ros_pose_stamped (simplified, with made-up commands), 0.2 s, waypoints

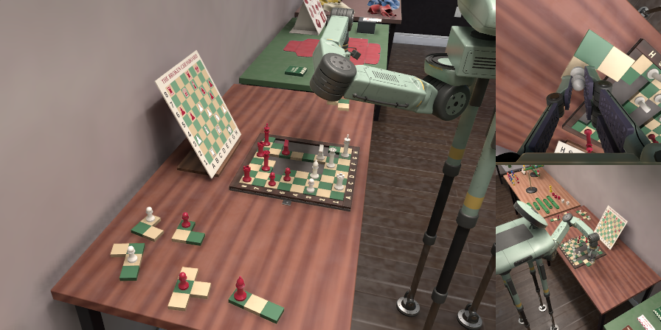R 535 -189 165, 1 -1 -100, -53 85 -1, 15. Base. Camera 512 1240 731, 19 -83 -53, -97 -22 1
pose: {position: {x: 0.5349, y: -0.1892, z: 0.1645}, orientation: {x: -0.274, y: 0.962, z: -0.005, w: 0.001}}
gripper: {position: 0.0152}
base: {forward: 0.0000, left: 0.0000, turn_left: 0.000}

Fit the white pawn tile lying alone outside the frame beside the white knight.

pose: {position: {x: 0.5503, y: -0.1248, z: 0.1639}, orientation: {x: -0.263, y: 0.965, z: 0.000, w: 0.000}}
gripper: {position: 0.0000}
